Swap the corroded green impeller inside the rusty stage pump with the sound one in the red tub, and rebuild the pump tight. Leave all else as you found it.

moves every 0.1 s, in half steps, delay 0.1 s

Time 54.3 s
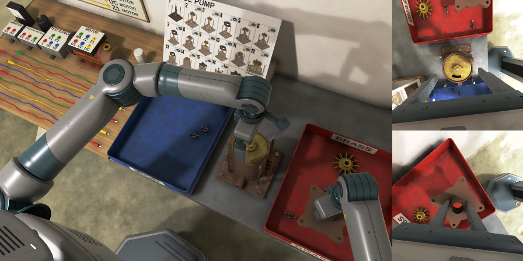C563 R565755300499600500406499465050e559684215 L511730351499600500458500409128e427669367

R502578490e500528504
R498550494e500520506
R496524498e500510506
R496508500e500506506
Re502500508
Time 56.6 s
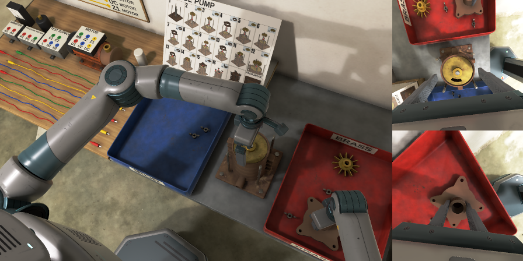C563 R568780298500600500406500465050e559690215 L511739351500600500457500410128e427671369

Re500504512 L496558498
L494536498
hold
hold
hold
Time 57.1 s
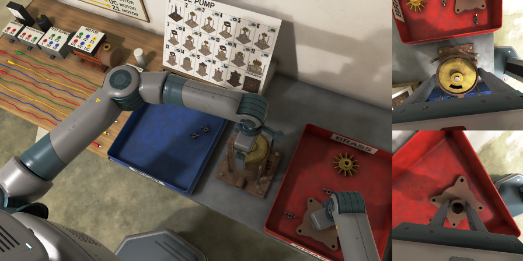C563 R568781298500600501406500465050e559691216 L511748351501600500457500410128e427678369

hold
hold
hold
L498498500
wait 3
R496504498500502498516 L498496498500500500460
L498496498500500500460
R496502498 L498496498500500500460
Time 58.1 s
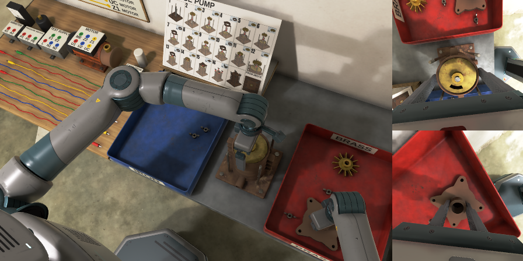C563 R568781298500600501406500465051e559691216 L511748351501600500457500410126e427678369

R498494500500500500500 L498496498500500500490
R498484500 L498496498500500500490
R498470500 L498494498500500500490
R498452500 L498482498
R496434500 L498466498
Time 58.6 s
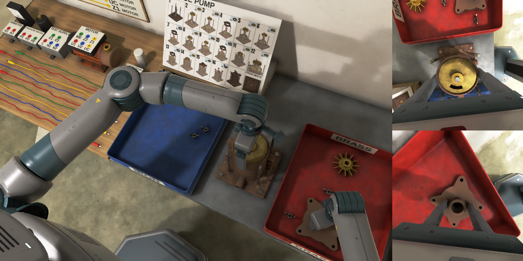C563 R567780298500600501406500466066e559691216 L511748351500600500457500410120e427678369

R494410502 L498438498
R488390504e502460502 L496408498e506474492
R480374510 L494388498e504444488
R472368520 L488372498e500432488
R460372531 L458388503e470432514
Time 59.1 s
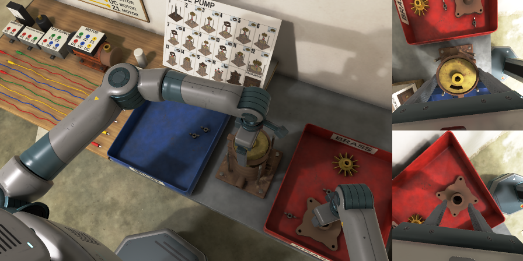C563 R567763299500600501406501466066e559684214 L511739351500600500457500410120e427674368

R449378543 L418412505e439450543
R435390555 L382446508e413474567
R423400567 L362470510e397486575
R415416575 L354482510e391492572
R411430579 L352488508498500502500e387492566
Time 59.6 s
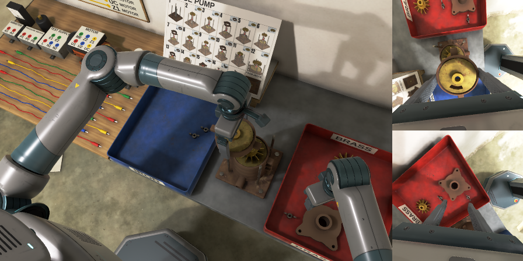C563 R557740308500600501406500466066e559676222 L496724352501600501457501410120e414664377

R405446583 L352494508e383500562
R401458587 L354502508e383506556
R397468591 L360524508e389522550
R397478593 L368546506e395534545
R397486593 L384572504500498502500e411552537
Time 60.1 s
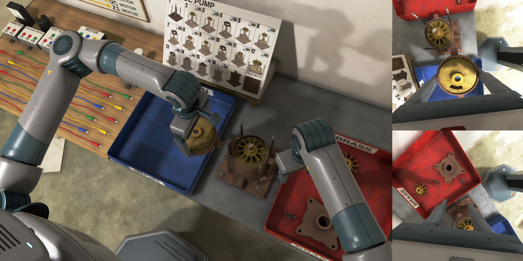C563 R539729325500600500406500466066e557669242 L468725354501600500457501410120e391664390

R397492593 L402592505e422560531
R403498587 L422610503e440572523
R411500579 L440620501e452574517
R427506563 L454626499e468584512
R443512549 L466626498e478578506
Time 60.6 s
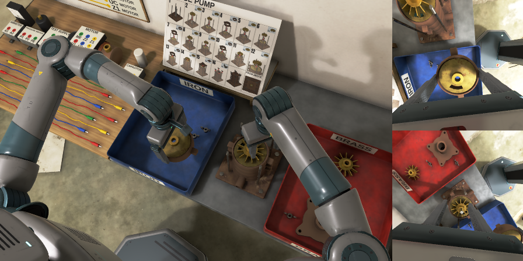C563 R519728344500600500406500466066e550666264 L450745355500600500458501409120e375677396

R462514531 L478618496
R478514516 L486608496
R488510506 L492582496
R494508500 L494554498
L496528498
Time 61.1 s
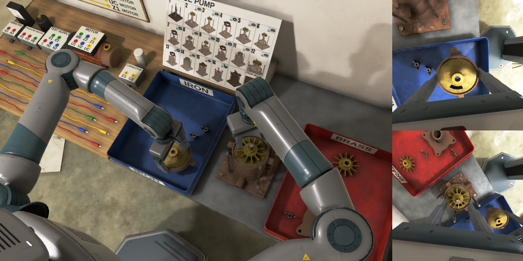C563 R511731351500600500406500466066e546667273 L445770355500600500458500409120e372692397

L496512498
hold
hold
hold
hold
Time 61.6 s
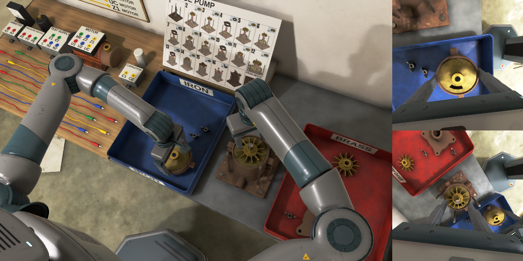C563 R511731351500600500406500466066e546667273 L445776355500600500458500409120e372696396

hold
hold
R500498496 L500490496
L502490496
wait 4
R498516496 L496510498
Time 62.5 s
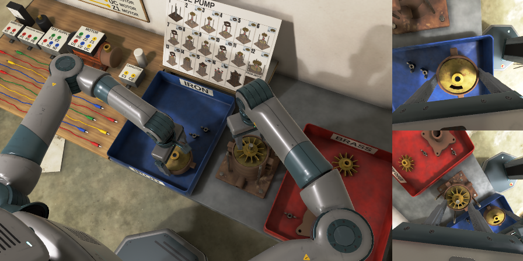C563 R511732351500600500406500466066e547668273 L445776355500600500458500409120e372696396

R498536496 L494530498
R498558496 L494540498
R500566498 L496536500
R498564498 L498520500
R498552498
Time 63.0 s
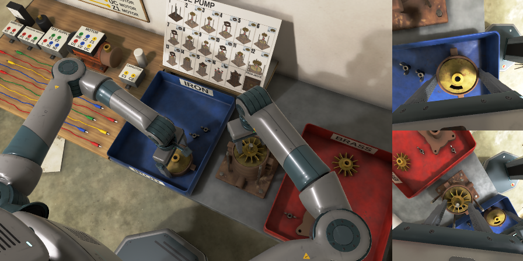C563 R511741351500600500406500466066e547672273 L445783355500600500458500409120e372700396

R498532496
R498516498
hold
hold
hold
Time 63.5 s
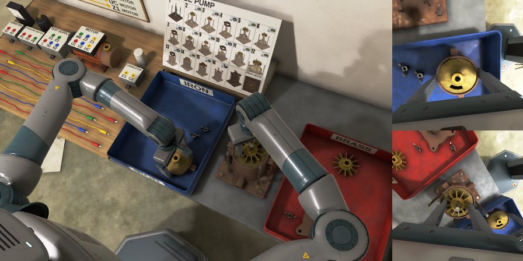C563 R511746351500600500406500466066e548676273 L445784355500600500458500409120e372701396

hold
R498496498498498500460 L498502498500500500510
R498496498498498500460
R498498498500500500460
L498496498
L498482498
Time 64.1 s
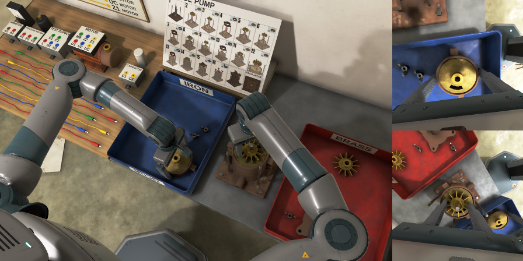C563 R511746350500600500406500465066e547676273 L445784355500600500458500409128e372701396

R500494498 L498464498
R498482498500500500460e496486504 L498440498e496460506
R498464498500500500490 L498418498e500446506
R498436500500500498490 L502394500e502432506
R498412498500500498490 L508380498e508424504
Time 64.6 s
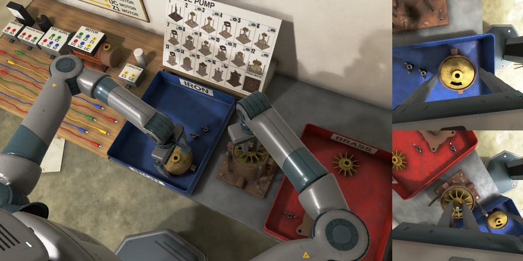C563 R511745350500600500406500466028e547674273 L445776355500600500458500409128e372696396

R498388500 L518370496
R506378500 L530368494
R544392509 L546370495
R588420515 L562378493
R630458522 L582390493
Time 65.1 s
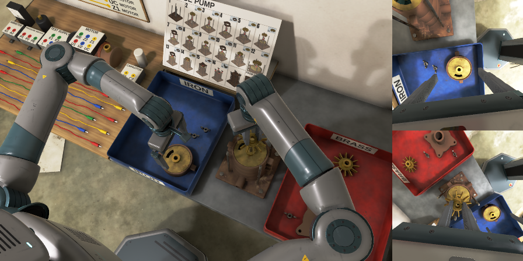C563 R513725351501600500406501466028e546664273 L449751355500600500458500409128e375680396

R652486526500500500500e504504496 L598404491
R658514526e502514506 L610420490
R656536524 L618434490
R646566522 L624452488
R632588520 L630464488
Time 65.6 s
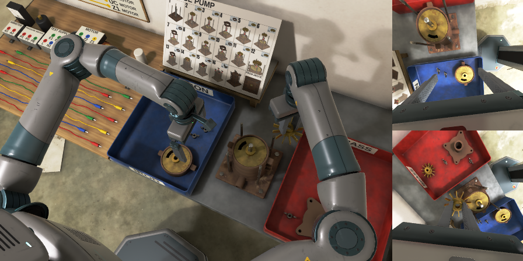C563 R541722357499600499406499465028e546665272 L469733354499600500458499409128e393669390

R612612518 L634476490
R592630515 L634486490e611496430
R572646511 L626494490e603500427
R552654507 L614500492e595502427
R534652502 L594506493
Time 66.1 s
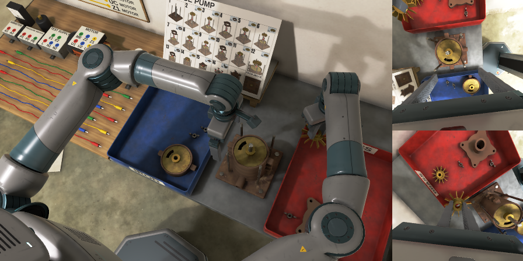C563 R564744360499600499406499466028e546677277 L496728352499600499458499409128e415666377

R520640502500498498500 L572512495
R510614500 L546516497
R502584500 L524516498
R498552498 L510512500
R496528498
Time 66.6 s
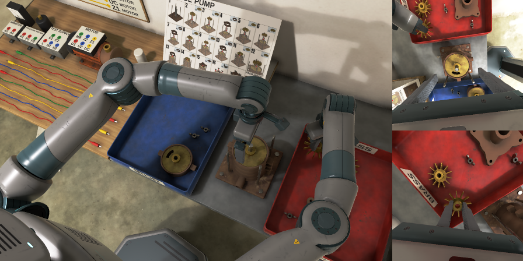C563 R570771361500600499406500465028e543691280 L510731351499600500458499409128e427668368

L500502498500502498500
L498500498
hold
hold
hold
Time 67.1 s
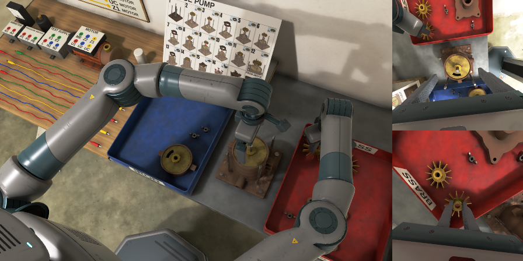C563 R570775361500600499406500465028e543693281 L511732351500600500457500410128e427669367

hold
L496498500
R494496500 L494498500
hold
L494498500
hold
R496494498
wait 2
R496512496 L496520498
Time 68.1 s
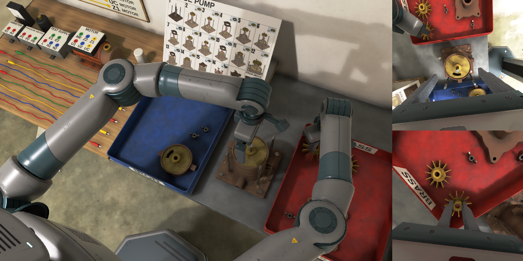C563 R569775361500600499406500465028e543693281 L511732351500600500457500410128e427669368

R496530496502500500500 L498544498502498500500
R496540496 L498568498
R498536498 L498582498
R498520498 L498590498
L496590500e504554500
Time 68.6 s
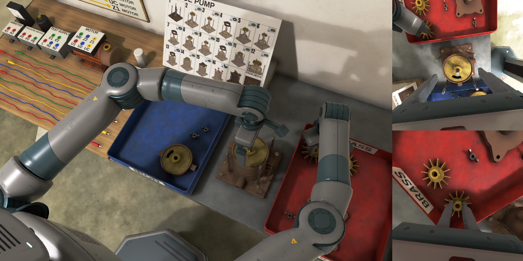C563 R569781361500600500406500465028e543697281 L511741351500600500458500409128e428674368

L496580498e500546500
L496564500
L496542498
hold
hold
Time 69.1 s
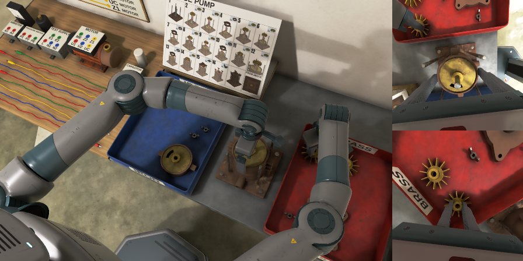C563 R569782361500600500406500465028e543697281 L511756351500600501458500409128e428683368

hold
hold
R498498498500500498521 L498498500498500500460
L498498500498500500460
R496496500 L498498500498500500460
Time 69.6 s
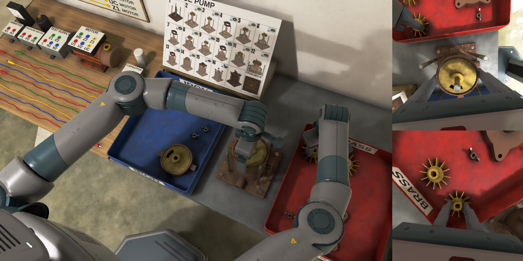C563 R569782361500600500406500465049e543697281 L511757351500600500458500409119e428684368

R496490500 L496498498498500500490
R496472500 L496498498498500500490
R496448498 L496494498498500500490
R494420498 L496476498
R492398498 L496450498
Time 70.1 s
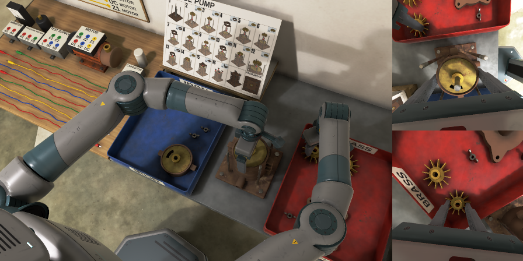C563 R569778361501600500406501465049e543696280 L511757351500600500458500409120e428684369

R488378496 L496408498
R482364494 L496370500
R472358492 L496338498502500498500e502414488
R462358491 L490336502e498410488
R448364489 L466364524e472428512
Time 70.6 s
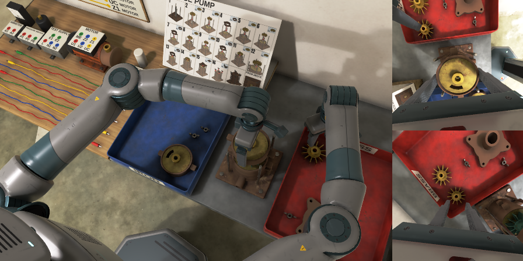C563 R567753360501600501406501465049e546683277 L511738351499600500458499409120e427675369

R434372487 L433404551e441450541
R412390483 L405444575e417476565
R392410482e500450486 L389468588e399490575
R376438478 L383484590e391502574
R366462474500502502500 L383492590e389504568
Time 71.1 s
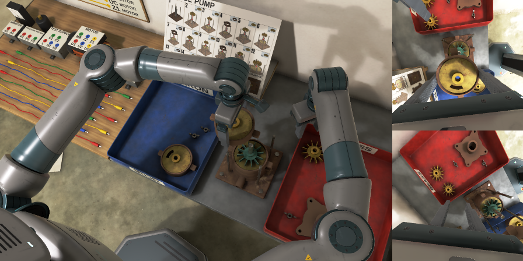C563 R552731358501600501406501465049e547671272 L497724363500600500458500409120e415665377

R360482470 L385498590e389510562
R358492472 L385506590e387514556
R362498474 L385514590e389518550
R372502476 L385524588e387522544
R390508480 L389536586e393530538
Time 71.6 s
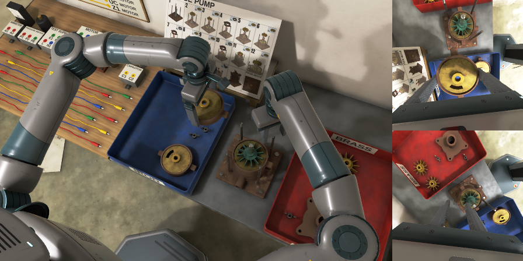C563 R525728353501600501406501466049e548666270 L474727381500600500458500409120e392667390

R412514483 L393548582e396536533
R442516487 L401562575e404544527
R466516492 L409576569e412550521
R484512494 L421592559e426560517
R492508496 L431604551500498500500e438566513
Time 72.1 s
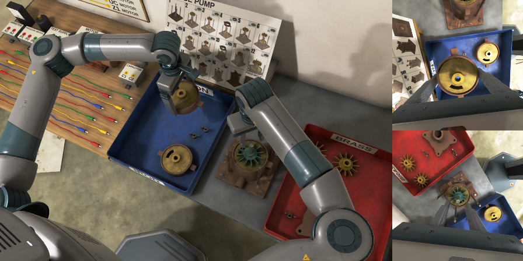C563 R511731351501600501406501466049e546667272 L454740397500600500458500409120e370675397

R496504496 L445616539e454566507
L456622529e468570502
L470618520e484566500
L482604512e496556498
L490580504e502544498
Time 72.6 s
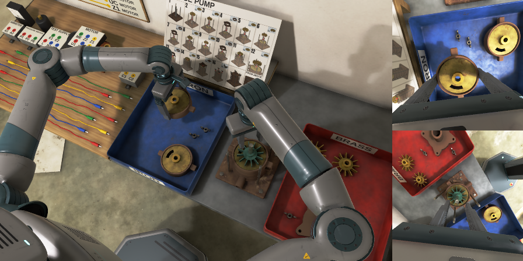C563 R511732351500600501406500466049e547667273 L445766405500600500458500409120e360688398

L496550500e508530498
L498524498e508516498
L498508496e506512498
Le504508498
hold
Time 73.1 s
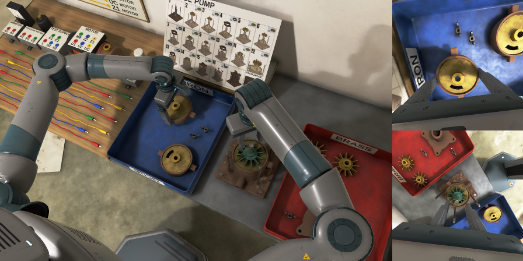C563 R511732351500600501406500466049e547667273 L444776406500600500458500409120e359695398

hold
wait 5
R500498496 L502488496
R502498494
hold
hold
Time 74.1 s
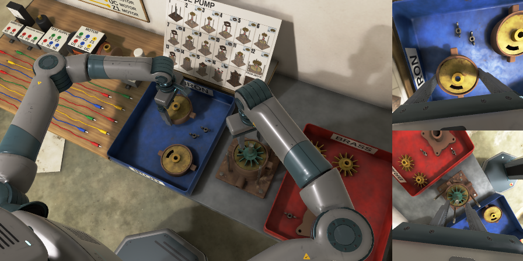C563 R511732351500600501406500466049e547667272 L444777406500600500458500409120e360696398

L500488496
hold
hold
R498516498
R498538498498500500500
R498562498
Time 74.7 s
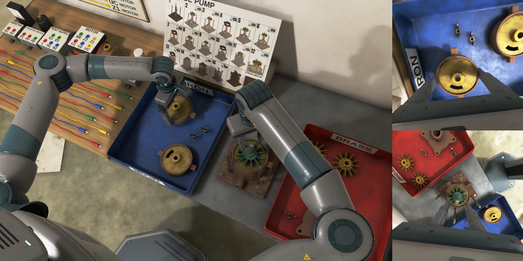C563 R511733350500600500406500466049e547667272 L444776405500600500458500409120e360696398

R498574498
R498582498
R498582496
R498574496
R500558496
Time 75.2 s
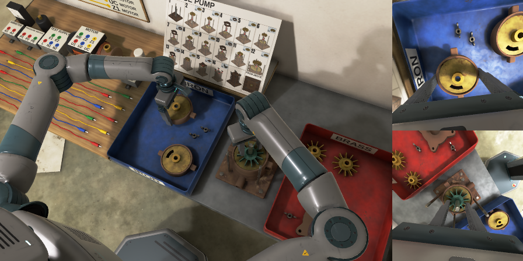C563 R511748351500600499406500466049e547675274 L444776405500600500458500409120e360696398

R500536496
hold
hold
hold
hold
R498498498500500500460
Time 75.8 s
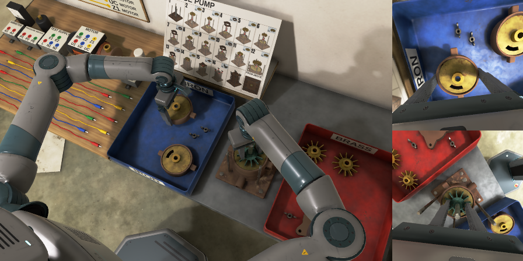C563 R511755351500600499406500466049e548680274 L444776405500600500458500409120e360696398

R498498498500500500460
R498498498500500500472
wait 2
R498494496
R498476496
R498448496
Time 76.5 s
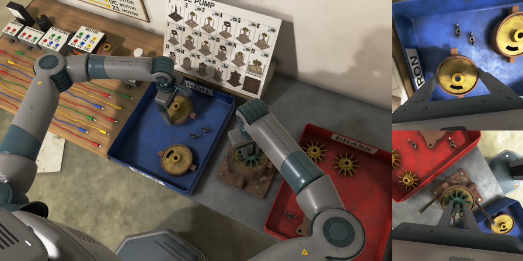C563 R511755351500600499406500466028e547680274 L444777405500600500458500409120e360696398

R498408496
R498374496e494434498
R498348496e488416498 Le506498498
R506338494e488416496
R540366483
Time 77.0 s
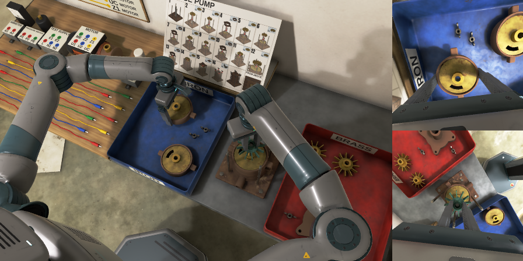C563 R511734350500600500406500466028e547670273 L444776405500600500458500409120e360696398

R580406471
R619454458500500500500
R637490452
R639524452
R633554454
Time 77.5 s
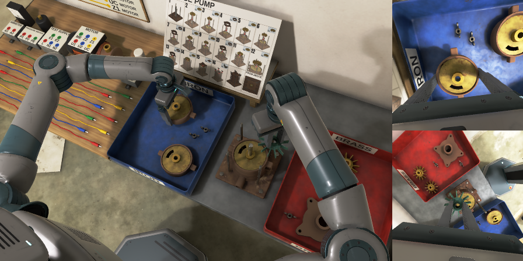C563 R530721345500600500406499465028e550663264 L444776405500600500458500409120e360696398

R617582460
R601604465e521558458 L498490498
R578624471e514558470
R560636477 Le506496500
R544644481
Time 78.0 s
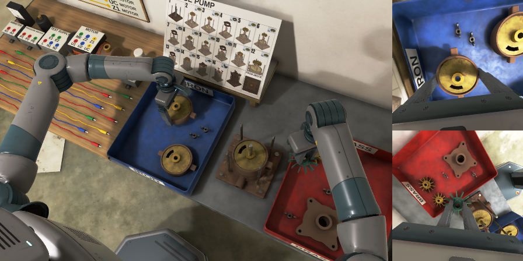C563 R552740338500600500406499465028e555673253 L444777405500600500458500409120e360695398

R530644486
R518636490
R510620492
R504590494
R500562496
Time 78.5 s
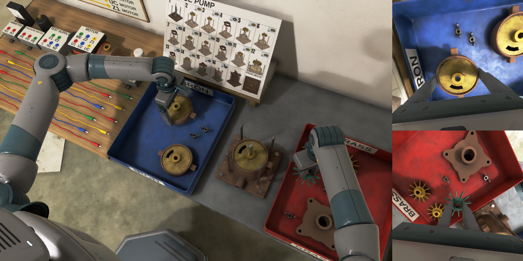C563 R557770336500600499406500465028e556688252 L444777405500600500458500409120e360695398

R498536498
R498518498
R498508498502500500500
hold
hold
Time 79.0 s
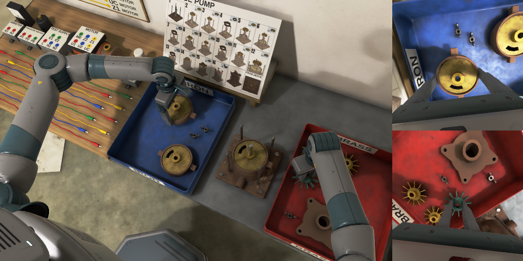C563 R558775336500600500406500465028e556690252 L444777405500600500458500409120e360695398

hold
hold
R498512496
R498528496
R498536496
R498532498
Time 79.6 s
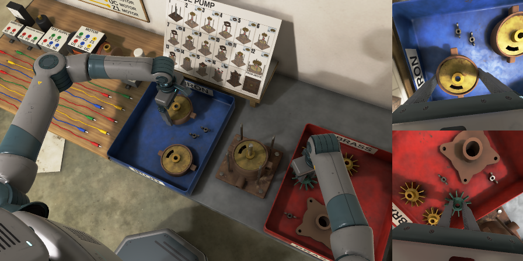C563 R558778336500600500406500465028e556692252 L444777405500600500458500409120e360695398

hold
R496508498
hold
hold
R498498498500500500520
hold
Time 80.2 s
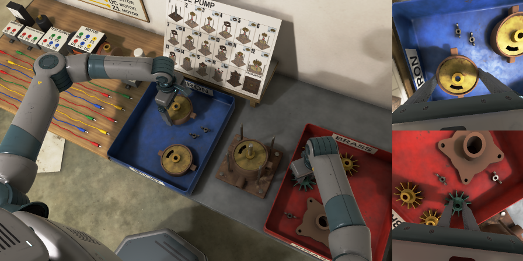C563 R558782336500600500406500465028e555694252 L444777405500600500458500409120e360695398

R498496498
R498492498
R498482498
R504470498
R528452506
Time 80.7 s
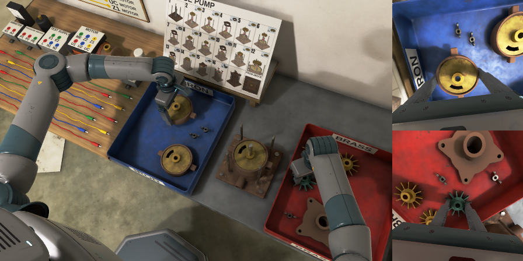C563 R557781336500600500406500465048e555694252 L444777405500600500458500409120e360695398

R558442517
R596450533
R623466542
R629482544
R619494540
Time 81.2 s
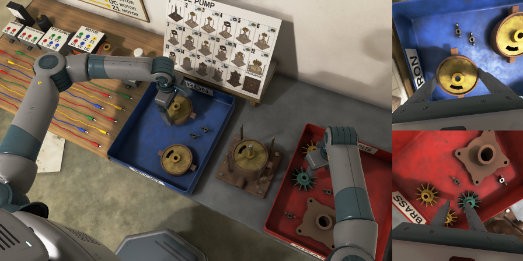C563 R571772341499600500406499465048e554691258 L444776405500600500458500409120e360695398

R606500534
R584508527
R562516519
R536518509
R518514502
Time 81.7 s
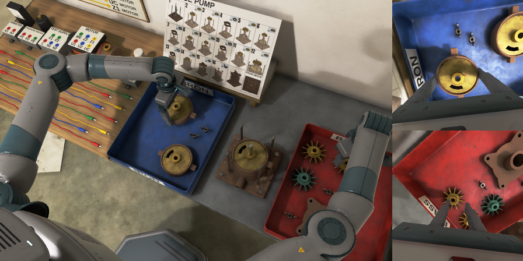C563 R591773348498600500406499465048e546694277 L444777405500600500458500409120e360695398

R506508496
hold
hold
hold
hold
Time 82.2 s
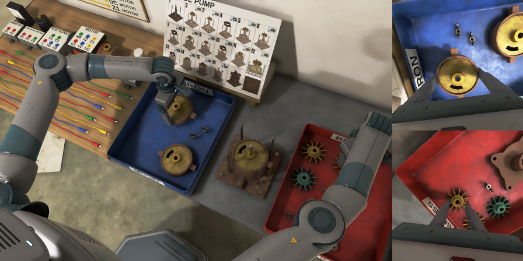C563 R594775349500600500406500465048e543695281 L444777405500600500458500409120e360695398

hold
hold
R492494494
hold
hold
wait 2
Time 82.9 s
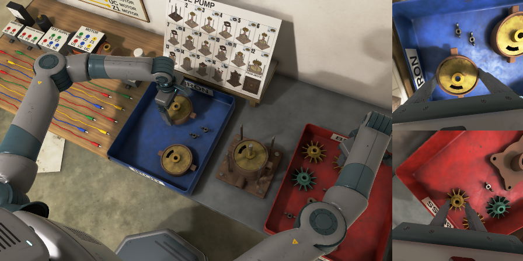C563 R594775349500600500406500465048e544695280 L444777405500600500458500409120e360695398

R496510494
R498524492
R498534492
R498532492
R496522492
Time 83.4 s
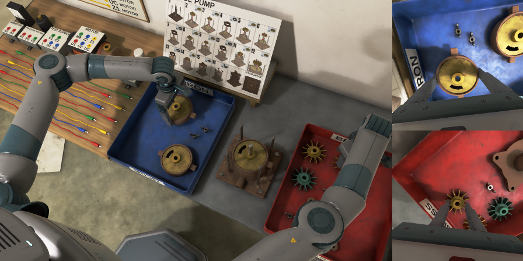C563 R594779349500600500406500465048e543697281 L444777405500600500458500409120e360695398

R496510492500500498500
hold
hold
hold
hold
R496496496500500500460
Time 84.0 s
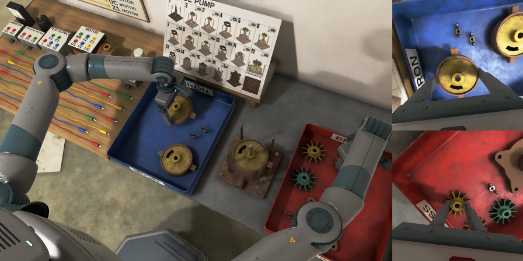C563 R594782348500600500406500465048e542699281 L444777405500600500458500409120e360695398

R496496496500500500460
R494496496500500500460
hold
hold
R494492494
R494480494
